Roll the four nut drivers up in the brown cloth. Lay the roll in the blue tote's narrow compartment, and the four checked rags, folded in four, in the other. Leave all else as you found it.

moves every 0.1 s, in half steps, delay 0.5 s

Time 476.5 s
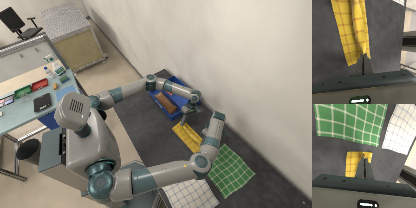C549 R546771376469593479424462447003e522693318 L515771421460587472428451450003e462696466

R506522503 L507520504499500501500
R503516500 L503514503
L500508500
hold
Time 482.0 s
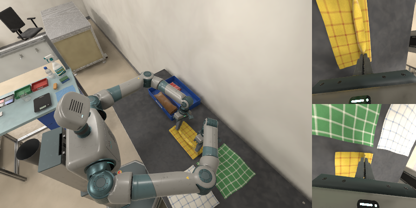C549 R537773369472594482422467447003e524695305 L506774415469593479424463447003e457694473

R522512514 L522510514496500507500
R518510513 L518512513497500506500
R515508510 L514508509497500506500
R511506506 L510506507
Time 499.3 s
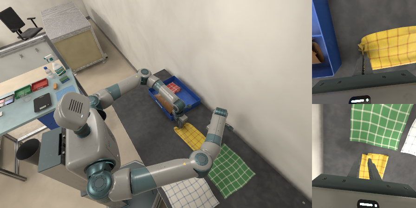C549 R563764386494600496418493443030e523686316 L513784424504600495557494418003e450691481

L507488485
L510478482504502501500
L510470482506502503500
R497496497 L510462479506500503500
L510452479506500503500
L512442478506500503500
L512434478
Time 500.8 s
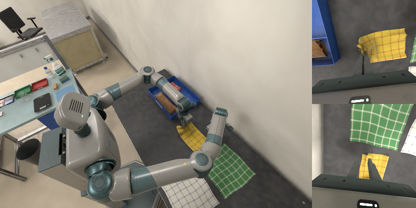C549 R563764386494600496418493443030e523686316 L519763415501600500557500418003e459679473

L513392502501502501500
L513388507e500438489
L511390511501502501500e500440489
L514390514500502500500e497438489
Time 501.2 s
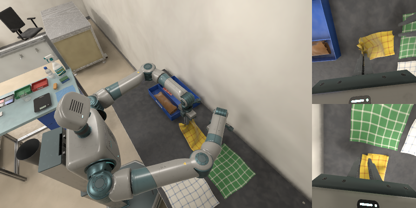C549 R563764386494600496418493443030e524685316 L523747410500600500556500417003e462670470

L517392520500504500500e497446489
L517402534
L515412547500504500500
L509426561500504500500
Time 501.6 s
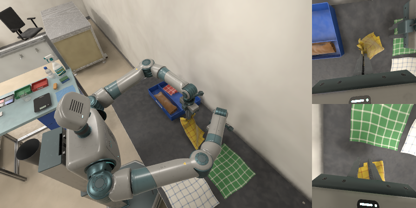C549 R563764386494600496418493443030e524685316 L525729411500600500555500416003e462660468

L505436574
L500448583503504500500
L500456586
L499472591
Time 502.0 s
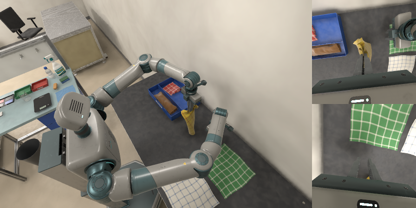C549 R563764386494600496418493443030e524685316 L529712417500600500553500415003e461651468

L502482593500502500500e476498527
L502492596
L502496596
L502498596
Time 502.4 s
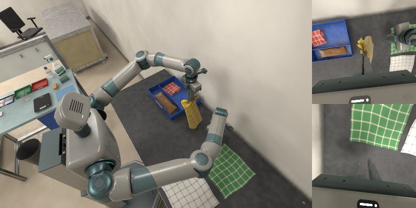C549 R563764386494600496418493443030e524685316 L529702430500600500552500414003e456647472

L500498598
L500498595
L500500595
L500502589e496504507
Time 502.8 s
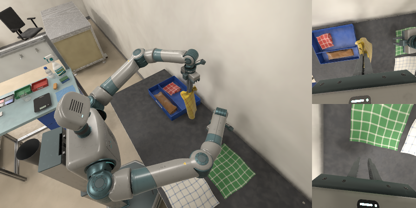C549 R563764386494600496418493443030e524685315 L530700447500600499551500414003e451647478

L502506579
L502516565
L502526551
L501536541
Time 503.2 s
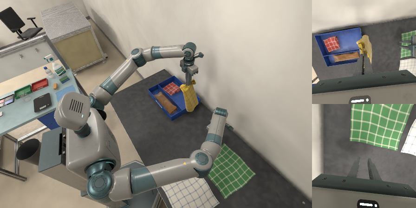C549 R563764386494600496418493443030e524685315 L530700464500600499551500414003e448649481

L501536533
L500532525
L500526517
hold
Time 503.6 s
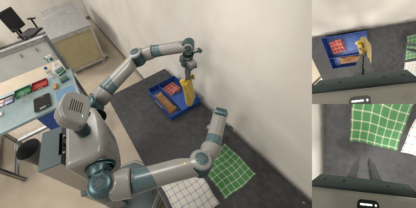C549 R563764386494600496418493443030e524685316 L531703476500600499551500414003e446650483

L499504501
L499498499
hold
hold
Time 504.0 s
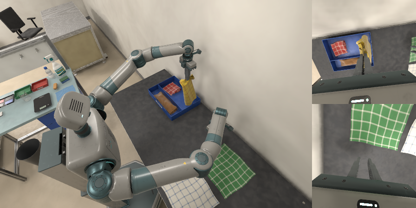C549 R563764386494600496418493443030e524685316 L531709482500600500551500414003e446654484

hold
hold
hold
L497496494
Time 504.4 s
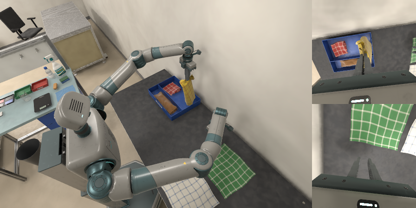C549 R563764386494600496418493443030e524685316 L531710482500600500551500414003e446654485

hold
hold
hold
L497498497
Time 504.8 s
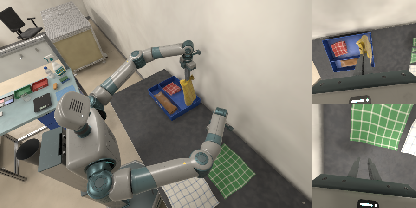C549 R563764386494600496418493443030e524685316 L531710482500600500551500414003e446654485

hold
hold
hold
hold
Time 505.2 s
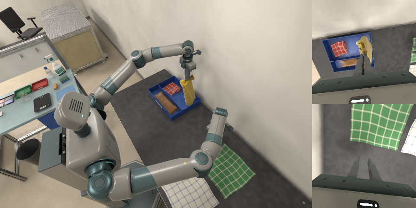C549 R563764386494600496418493443030e524685316 L531710482500600500551500414003e446654485

hold
hold
hold
hold
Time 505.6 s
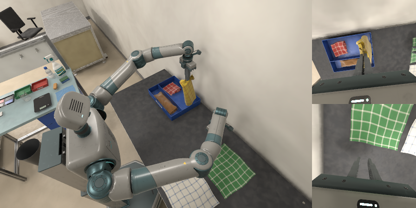C549 R563764386494600496418493443030e524685316 L531710482500600500551500414003e446654485

hold
hold
L497498497
L496504499
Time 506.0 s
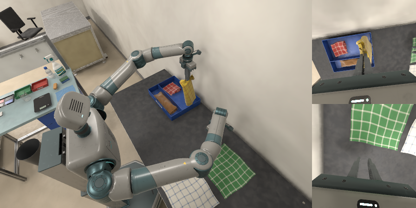C549 R563764386494600496418493443030e524685316 L531710482500600500551500414003e446654485

L496512501
L493522504
L493530507
L490536510
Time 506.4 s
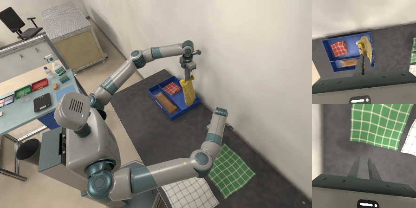C549 R563764386494600496418493443030e524685316 L531710482500600500551500414003e446654485

L490536513
L489534514e494516506
L489534514
L487532515
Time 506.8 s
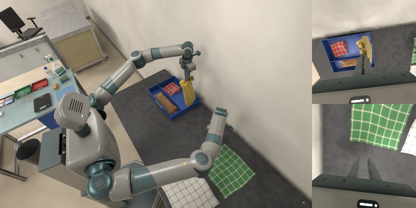C549 R563764386494600496418493443030e524685316 L530714483500600500551500414003e445656486

L484532518
L484530521
L484528524
L483526525
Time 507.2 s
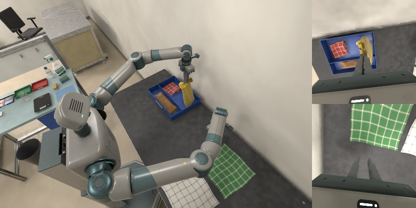C549 R563764386494600496418493443030e524685316 L529720486500600500551500414003e443659488

L481526524
L481526524
L483526522
L483526525
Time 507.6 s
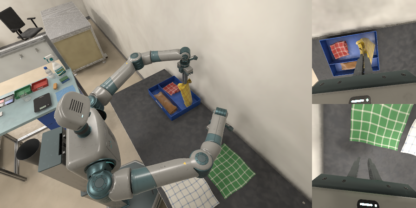C549 R563764386494600496418493443030e524685315 L527726489500600500551500414003e441662490

L483528522
L483528522
L483526522
L484526524
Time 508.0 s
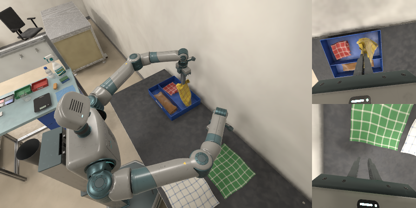C549 R563764386494600496418493443030e524685316 L524731494500600500551500414003e438665493

L484526524
L484528524
L484526524e494512503
L481526524e494510503
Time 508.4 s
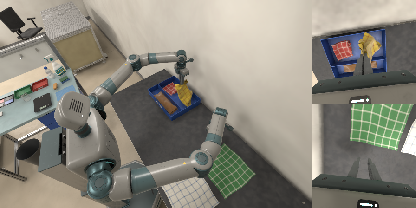C549 R563764386494600496418493443030e524685315 L521736499500600500551500414003e435668494

L481526524
L481528524
L484526524
L484526524
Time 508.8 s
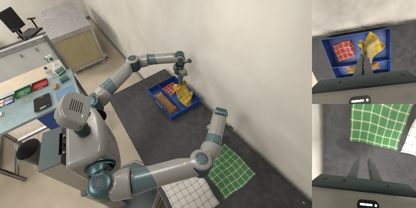C549 R563764386494600496418493443030e524685316 L519741503500600500551500414003e433671496

L483526522
L483526522
L483526522
L486522520
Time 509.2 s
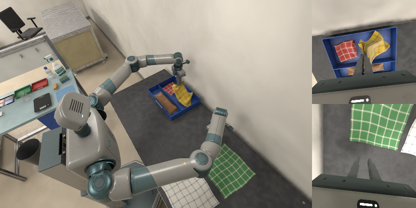C549 R563764386494600496418493443030e524685315 L516746508500600500551500414003e431672497

L489514514
L493508507
hold
hold
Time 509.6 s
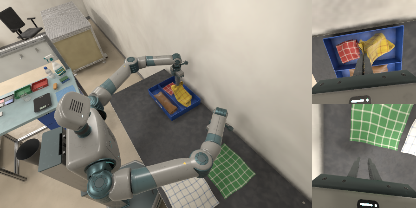C549 R563764386494600496418493443030e524685315 L513752513500600500551500414003e429675498

hold
L500486492
L503472486
L507450479
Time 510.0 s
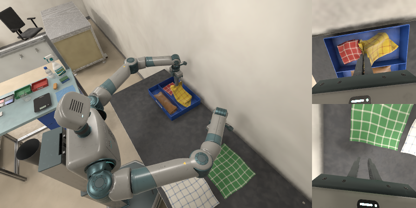C549 R563764386494600496418493443030e524685315 L512754514500600500551500414003e428676499

L512436475
Re497506511 L512424475e520464489
L509420477e521460488
L504418484
L500418492
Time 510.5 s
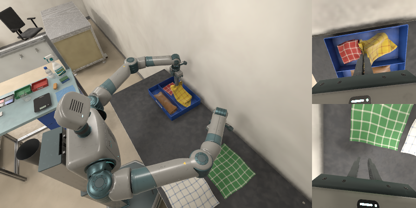C549 R563764386494600496418493443030e524685315 L513751513500600500551500414003e428675499

L497418497
L496418501
L493420504
L491420508
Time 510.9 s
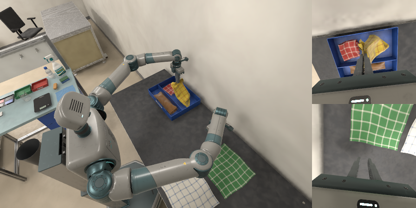C549 R563764386494600496418493443030e524686315 L515738510500600500551500414003e429668498

L487422518
L483430525e501468493
L480444528e503472494
L480460525
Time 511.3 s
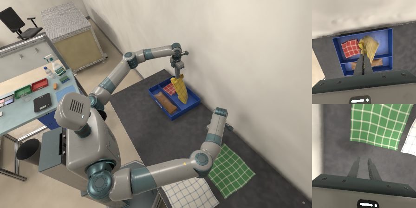C549 R563764386494600496418493443030e524686315 L514724510500600500551500414003e429663497

hold
L493488507
L499496499
hold
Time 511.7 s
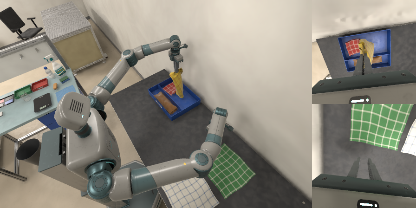C549 R563764386494600496418493443030e524685315 L512712514500600500551500414003e429657497

hold
hold
hold
hold
